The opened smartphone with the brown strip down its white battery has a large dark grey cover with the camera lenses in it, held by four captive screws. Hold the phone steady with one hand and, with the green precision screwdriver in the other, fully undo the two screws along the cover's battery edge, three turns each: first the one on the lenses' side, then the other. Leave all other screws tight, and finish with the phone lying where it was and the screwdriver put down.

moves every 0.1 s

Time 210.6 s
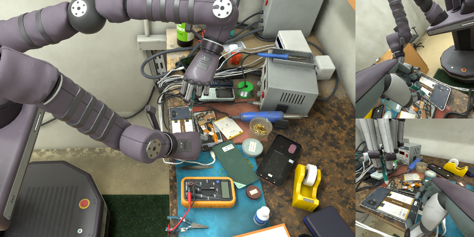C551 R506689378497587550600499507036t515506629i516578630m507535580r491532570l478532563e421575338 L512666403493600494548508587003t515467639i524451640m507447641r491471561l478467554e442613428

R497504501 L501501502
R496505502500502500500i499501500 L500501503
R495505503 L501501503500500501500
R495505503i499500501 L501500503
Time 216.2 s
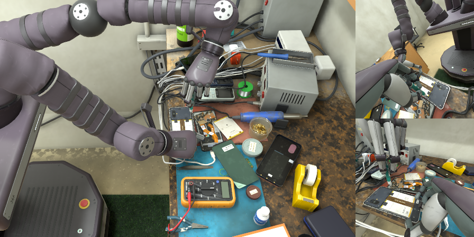C551 R504689379500587550600498504036t515506629i515578630m507535580r491532570l478532563e419575342 L512668403493599493548510587003t515467639i524451640m507447641r491471561l478467554e443615427

L502503500501485500500
L501503501500480500500
L500503501500478500500
L500503500500476500500
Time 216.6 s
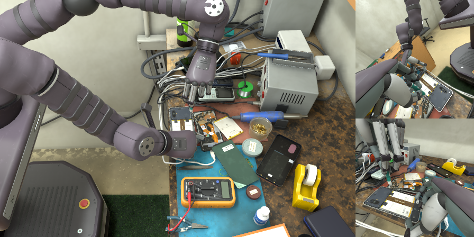C551 R504689379500587550600498504036t515506629i515578630m507535580r491532570l478532563e419575342 L512668403495600492526509596003t515467639i524451640m507447641r491471561l478467554e438606437

L500503500500473500500
Ri500501500 L500503501500470500500
L500503501500469500500
L500503500500467500500
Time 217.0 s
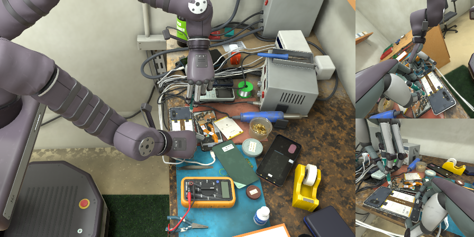C551 R504689379499587550600499504036t515506629i515579630m507535580r491532570l478532563e419575342 L512668403498600491489509599003t515467639i524451640m507447641r491471561l478467554e430594445

L500502500500465500500
L499503500500462500500
Ri499500501 L499503499500461500500
L499503499500464500500
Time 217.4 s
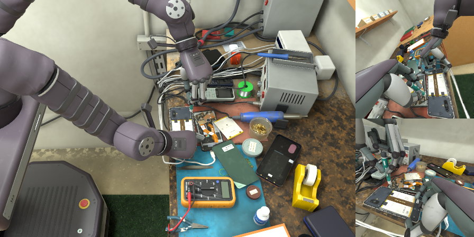C551 R504689379499587550600499504036t515506629i515579630m507535580r491532570l478532563e419575342 L512668403502600491445509583003t515467639i524451640m507447641r491471561l478467554e420581446

L500503499500468500500
L500503499500472500500
L500503498501475500500
L500503498501478500500
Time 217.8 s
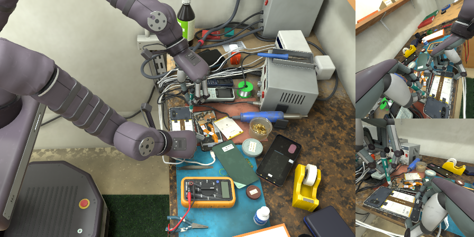C551 R504689379499587550600499504036t515506629i515579630m507535580r491532570l478532563e419575342 L512668403505600492420509560003t515467639i524451640m507447641r491471561l478467554e413572439

L501503498501480500500
L501503499501482500500
L501503498501484500500
Ri500500501 L500503499500485500500
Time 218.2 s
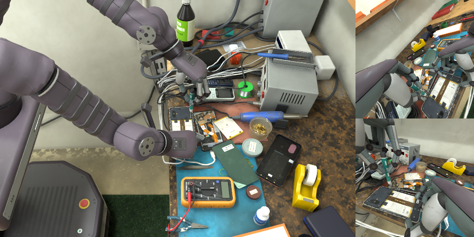C551 R504689379499587550600499504036t515506629i515579630m507535580r491532570l478532563e419575342 L512668403507600493409509540003t515467639i524451640m507447641r491471561l478467554e410568429

L500503499500486500500
L501503498501486501500
L501503498501486501500
L502503498501486501500
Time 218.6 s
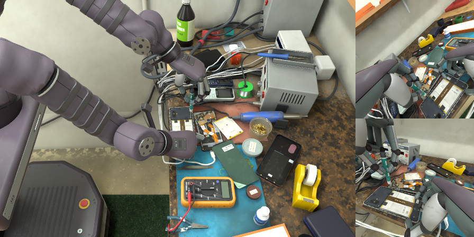C551 R504689379499587550600499504036t515506629i515578630m507535580r491532570l478532563e419575342 L511668403507600494403509523003t515467639i524451640m507447641r491471561l478467554e408566418

Ri499500501 L501503498501486500500
L501504498501487500500
L501503498501487501500
L501503498501486501500
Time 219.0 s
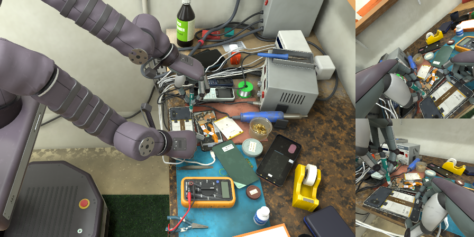C551 R504689379499587550600499504036t515506629i515578630m507535580r491532570l478532563e419575342 L511668403508600496401508506003t515467639i524451640m507447641r491471561l478467554e407566405

Ri499500501 L501504497501486501500
L501504497501486501500
L501503498501485501500
L502503498501484501500
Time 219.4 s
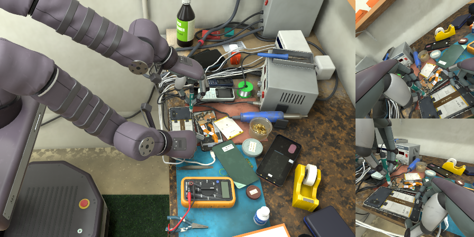C551 R504689379499587550600498504036t515506629i515578630m507535580r491532570l478532563e419575342 L511668403508600498401508488003t515467639i524451640m507447641r491471561l478467554e405569390

L501504498500485500500
L501504498500489500500
hold
hold
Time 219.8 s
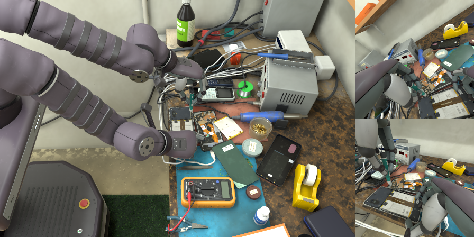C551 R504689379499587550600498504036t515506629i515578630m507535580r491532570l478532563e419575342 L512668402509600498403509476003t515467639i524451640m507447641r491471561l478467554e404574380

hold
L501499499
L501495498501503501500
L501491498501513501500
